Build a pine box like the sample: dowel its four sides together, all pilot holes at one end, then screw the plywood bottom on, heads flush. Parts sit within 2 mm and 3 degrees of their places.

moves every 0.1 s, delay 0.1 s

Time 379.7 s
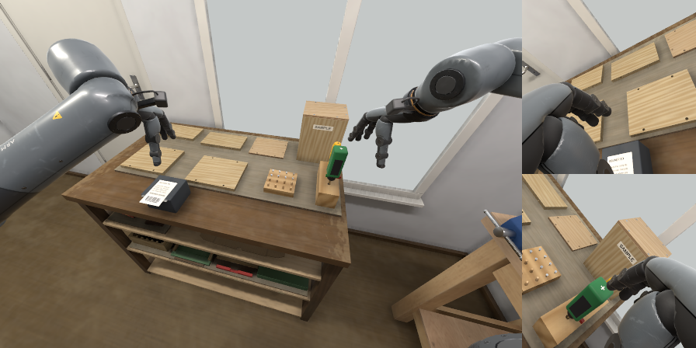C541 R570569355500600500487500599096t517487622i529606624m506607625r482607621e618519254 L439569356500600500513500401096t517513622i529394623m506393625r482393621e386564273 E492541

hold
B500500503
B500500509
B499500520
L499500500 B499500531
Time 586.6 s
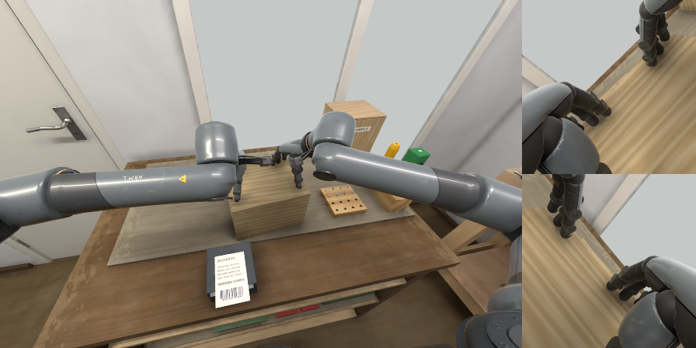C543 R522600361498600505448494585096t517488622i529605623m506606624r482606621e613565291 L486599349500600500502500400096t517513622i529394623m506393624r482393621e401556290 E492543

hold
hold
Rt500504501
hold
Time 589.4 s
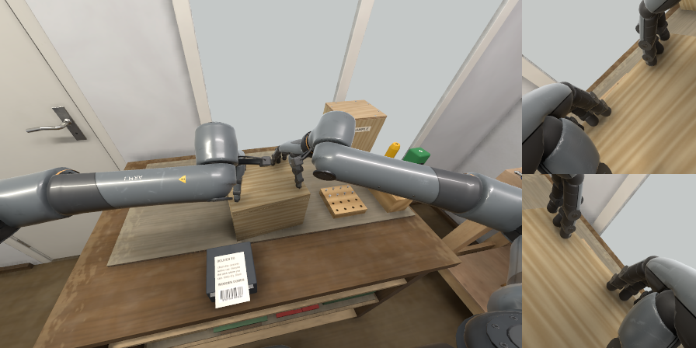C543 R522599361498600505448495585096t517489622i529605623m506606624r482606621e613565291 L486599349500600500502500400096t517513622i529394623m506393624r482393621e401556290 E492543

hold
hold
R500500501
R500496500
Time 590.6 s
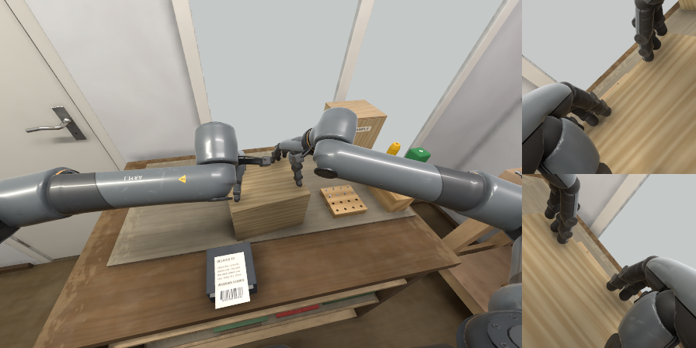C543 R522597361498600506448494585096t517488622i529605623m506606624r482606621e613564291 L486599349500600500502500400096t517513622i529394623m506393624r482393621e401556290 E492543

hold
hold
R501504499497500499500 L499508498504500500500
R502506497494500498500 L498515497507500500500
R500504498495500498500 L498515497507500500500
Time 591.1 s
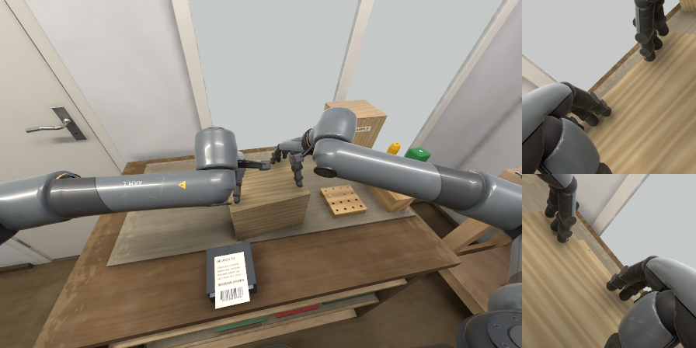C543 R522598361499600503448497586096t517488622i529605623m506606624r482606621e613564291 L486601349500600504502504400096t517514621i529394623m506393624r482393621e400556289 E492543

R500502499 L498518497504500500500
L499519498498500500500t500498501
L499519499492500501500t500497501
R499500502 L499517500489500501500t501497501
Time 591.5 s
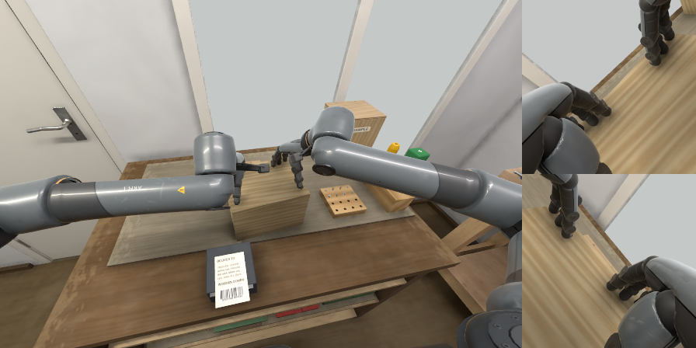C543 R522599360500600500448500586096t517488622i529605623m506606624r482606621e612564293 L486601349501600503502503400096t516514621i529394623m506392623r482393621e399558289 E492543

R499502502 L498515501488500500500m500502502
R499509504497500498500 L498506501495501500500m500504503
R499516505494500496500 L498497499502500500500t500501500m500506504e496496497
R499518504492500496500 L499495500502500499500e497493498
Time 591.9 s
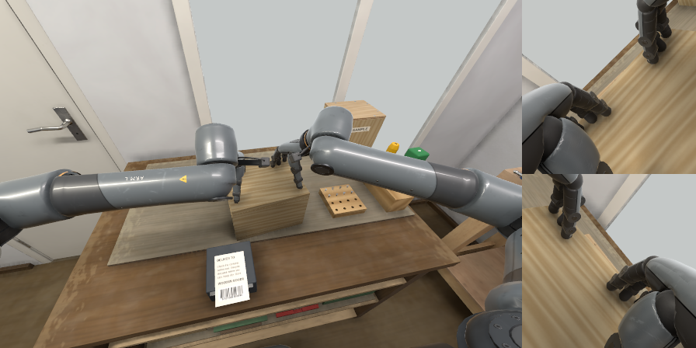C543 R521599361501600499448501586096t517488622i529605623m506604624r482606621e611564294 L485600349500600499502499400096t517512622i529394623m506389623r482393621e400557291 E492543

R501522501 Le500496500
R502523500497500500500m500505502 L501501503499500500500m500499500
R503522499502500502500m500506503 L501502504m500498499
R503521499504500504500
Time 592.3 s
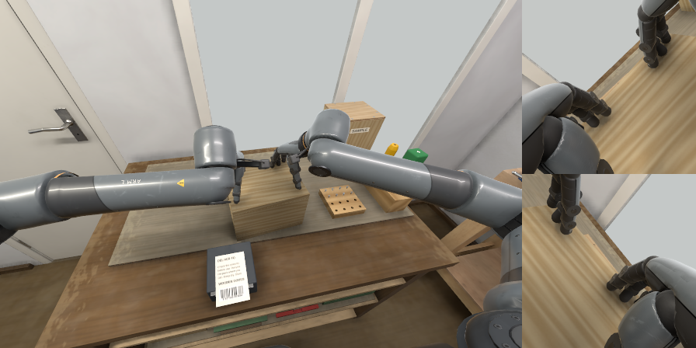C543 R521601362500600502448498585096t517488622i529605623m506602623r482606621e611566295 L485600349500600501502501400096t517513622i529394623m506394625r482393621e400556291 E492543

R503518500503500504500m500507502
R503508499499500501500t501504501m500501500
R504498499494500497500t502506502m500498499
R504496501496500498500t503505502m500495500
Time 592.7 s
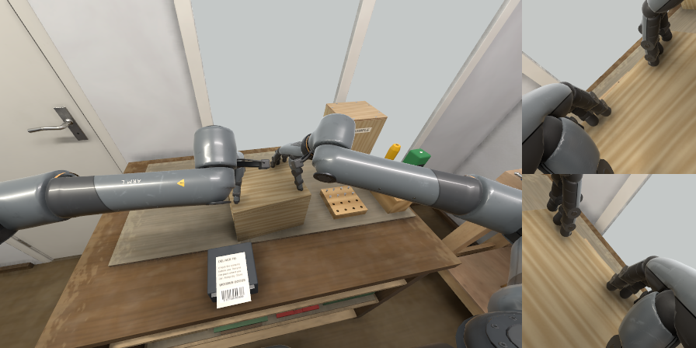C543 R522601360499600503448497585096t516487622i529605623m506611625r482606621e613565291 L486600348500600500502500400096t517513622i529394623m506393625r482393621e400556290 E492543

Rt501502501m500494500
Rt500499500
R498499499500500500500
Rm500501500
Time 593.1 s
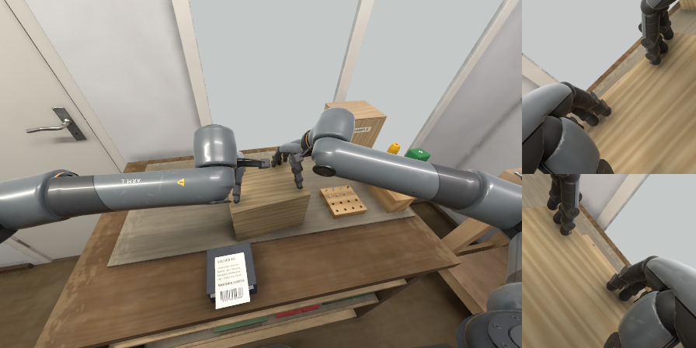C543 R522600360500600500448500586096t517489623i529605623m506605624r482606621e612564292 L486600348500600500502500400096t517513622i529394623m506393625r482393621e400556289 E492543

hold
Rm500501500
hold
L499500499
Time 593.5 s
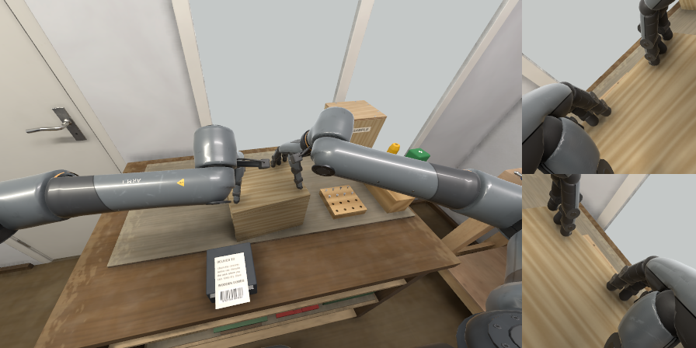C543 R522600360500600500448500586096t517488622i529605623m506606624r482606621e612564292 L486600348500600500502500400096t517513622i529394623m506393625r482393621e400556289 E492543

L499500498
hold
hold
R502486500501497503500t500501500i500496501m500498500r500498500 L498486499500501500500
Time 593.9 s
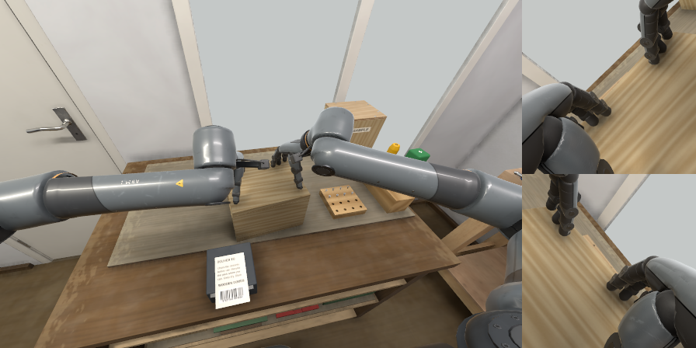C543 R522600360500600500448500586096t517488622i529605623m506606624r482606621e612564292 L485600348500600500502500400096t517513622i529394623m506393625r482393621e400556289 E492543

R505474500503494507500t500507501i499488501m500492500r501492500 L495474499
R509480500504489511500t500510501i498484501m500488500r501488500 L488476498500504500500
R512494500505485515500t500514501i499486500m500488500r501488500 L480487496500507500500
R513502502506484517500t499513500i499487500m500488500r501488500 L467496495500510500500
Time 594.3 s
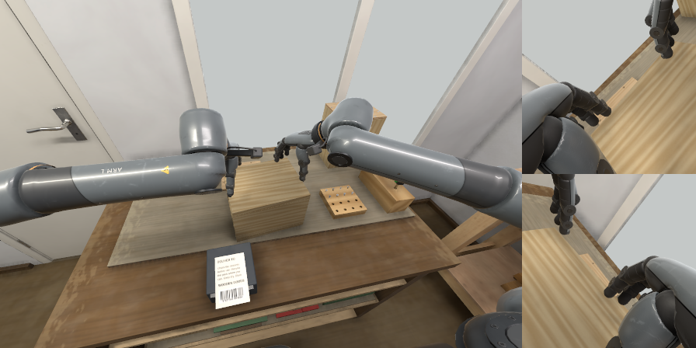C543 R524592360488599504439490578081t517496623i528591625m506597624r483596621e616561288 L481592347500600500498500400096t517513622i529394623m506393625r482393621e397553287 E492543

R513505503507483518500t499512500i499487500m500488500r501488500 L456499495500513500500
R512506503507483518500t500513500i499489500m500488500r501488500 L451501494500515500500e465488450
R512505503507484517500t500512500i500495500m500488500r501488500 L451501493500514500500
R512506503506484517500t500504500i500498500m500499500r501494500 L451500493500513500500
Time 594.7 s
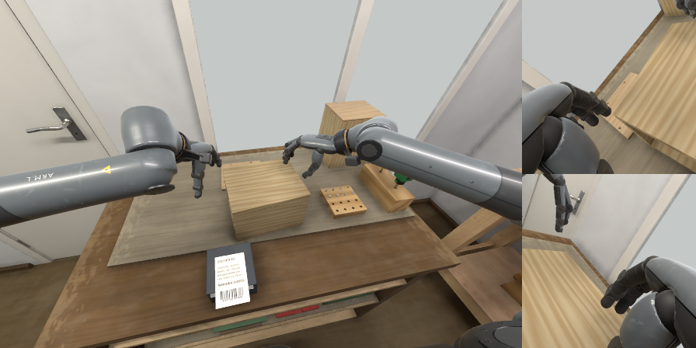C543 R529594362462592507427465559051t517512624i526577624m506582624r484581621e622560276 L463591345500600501478501402096t517513622i529394623m506393625r482393621e384549270 E492543

R513506504506483517500t501518497i499489498m500496499r500496500 L452500494500512500500
R512506503507482518500t500501500i500498500m500497500r500498500 L452500494499510500500
R511506503507482518500t501508499i500495500m500495500 L451501494499509501500
R511507503506483517500t500495501i500505501 L451501494500508501500
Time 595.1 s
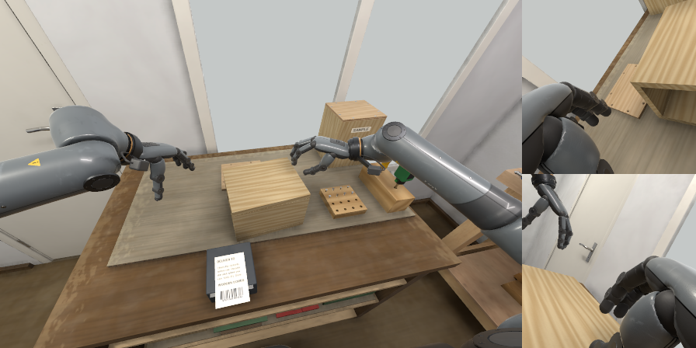C543 R533596363438578503428441536035t517522623i526571624m506577624r485576621e619578275 L442591342501600500463501407096t517513622i529394623m506393625r482393621e376542250 E492543

R511507504506483517500 L450500494500507500500
R510507504507482517500 L452500493500506500500
R510507504507482517500 L452501494500505500500
R509507504507483517500 L452501494499504500500
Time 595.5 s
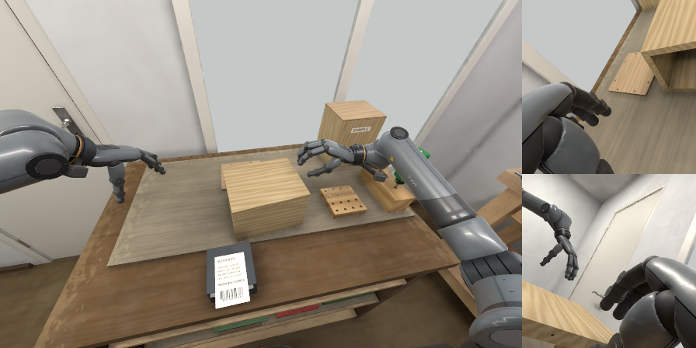C543 R538598364420559492440421512039t517519623i526575625m506575624r485575621e608593281 L421591339501600501453501412096t517513622i529394623m506393625r482393621e376535236 E492543

R507508503506483516500 L454501494499504501500
R500511501506484514500 L471500496
R492513499505487511500
R477513494503492506500e482504511 L500500500500500500500
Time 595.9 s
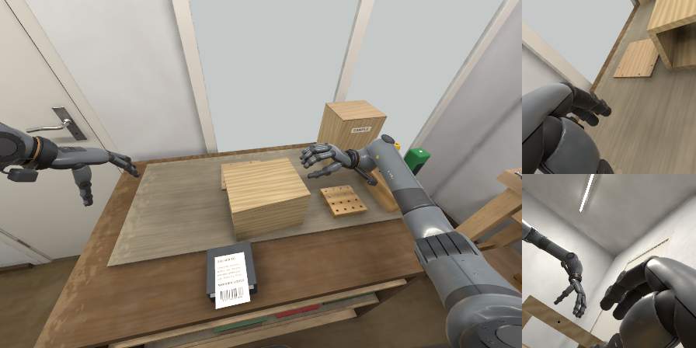C543 R539601364411541477460409492040t517519623i526575625m506575624r485575621e594596293 L406591337500600501450501414096t517513622i529394623m506393625r482393621e377532230 E492543

R466511490e492510498
R465507489e496512493
R473502491e497509494
R485501495e498505497
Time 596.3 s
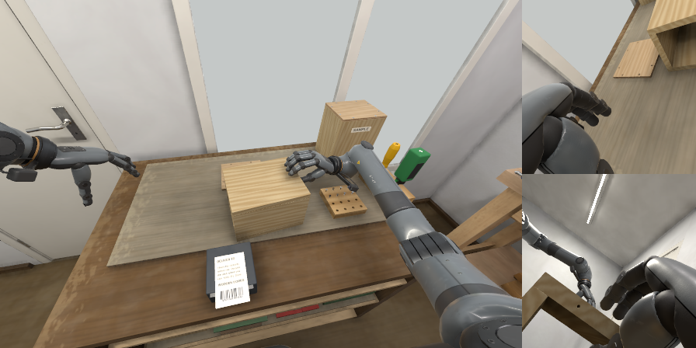C543 R526605361411538474463408489040t517519623i526575625m506575624r485575621e589599294 L406591337500600501450501414096t517513622i529394623m506393625r482393621e377532230 E492543

Re500501499
R500500500
hold
hold
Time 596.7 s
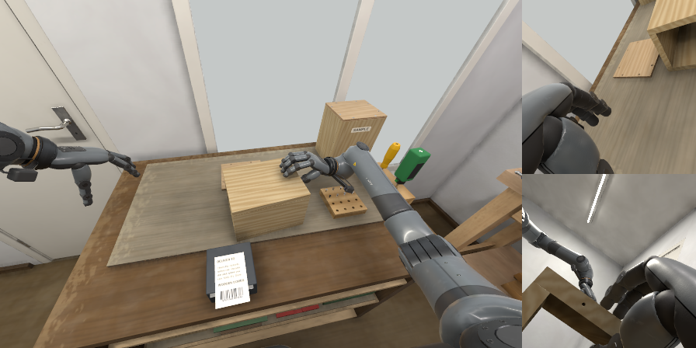C543 R524605360411538474463408489040t517519623i526575625m506575624r485575621e588601293 L406591337500600501450501414096t517513622i529394623m506393625r482393621e377532230 E492543

hold
Rt500505500i500496500m500496500r500495500
hold
Ri500496500m500496500r500495500
Rt500504500i500496500m500496500r500495500
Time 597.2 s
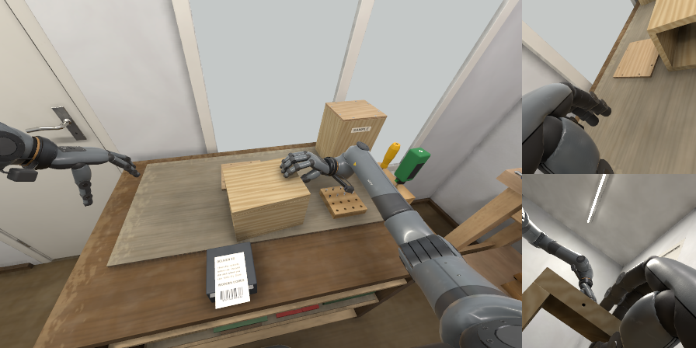C543 R524605360411538474463408489032t517523623i526572625m506572624r485571621e588601293 L406591337500600501450501414096t517513622i529394623m506393625r482393621e377532230 E492543

Rt500503500i500496500m500496500r500495500
Rt500504500i500496500m500496500r500495500
Rt500504500i500496500m500496500r500495500
R499499499i500496500m500496500r500495500
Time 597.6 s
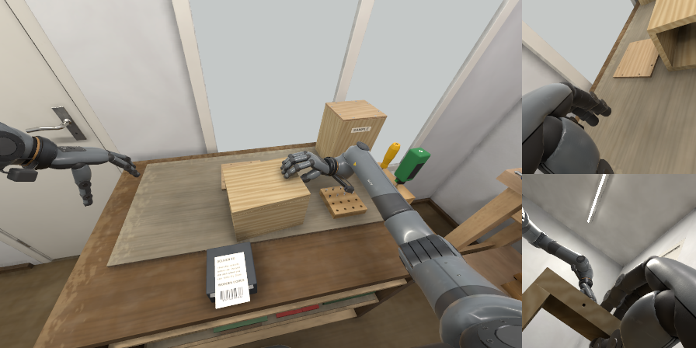C543 R524605360411538474463408489024t517527624i525567625m506567624r486565621e588601293 L406591337500600501450501414096t517513622i529394623m506393625r482393621e377532230 E492543

R495494498t500504500i500496500m500496500r500495500
R489486496t500499500i500495500m500496500r500495500
R482476494i500495500m500496500r500495500
R477470493i500495500m500495500r500495500
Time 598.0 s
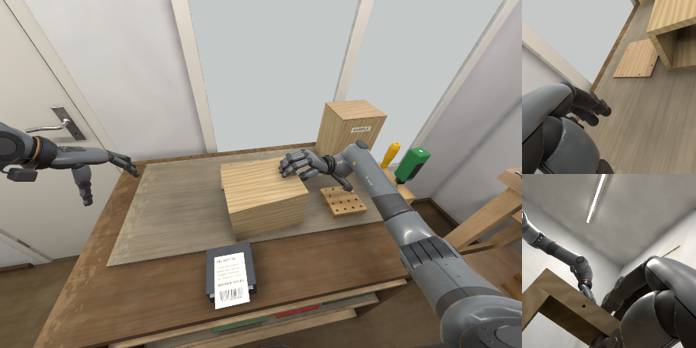C543 R521601359411538474463408489020t517525624i525562625m506562624r486559621e588601292 L406591337500600501450501414096t517513622i529394623m506393625r482393621e377532229 E492543

R475465492501500496500i500495500m500495500r500495500e499502499
R476465493503500491500i500495500m500495500r500495500e501497502
R478469493504501487500i500495500m500495500r500496500e507488507
R480475493505501484500i500495500m500495500
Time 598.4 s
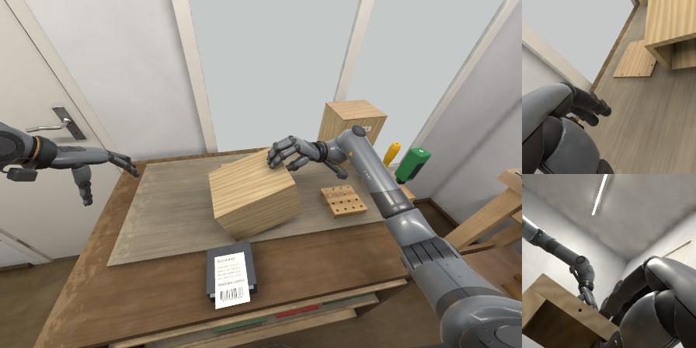C543 R511588356415547475455412487020t517520625i524556625m506556624r487553621e589601292 L406591337500600501450501414096t517513622i529394623m506393625r482393621e377532230 E492543

R480482493505500483500t500508499i500498500m500501500r500498500
R479485494506500482500t501520496i500494497m500499498r500498500
R478489494506500482500t503536489i499487493m500494496
R477491493505500482500t506549478i498479488m500489494r501493497
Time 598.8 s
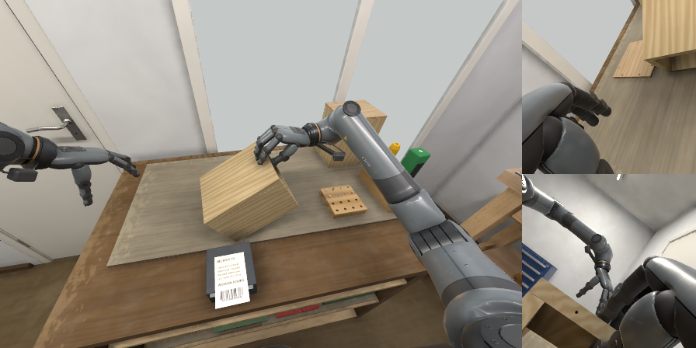C543 R502582354430569480434427481013t517523624i524552624m506554623r487552622e592593297 L406591337500600501450501414096t517513622i529394623m506393625r482393621e377532230 E492543

R478494493505500482500t507550474i498476486m500489494r501490495
R479496493505500482500t507550474i498474486m500488494
R481499494505501481500
R483502495505501480500m500487494
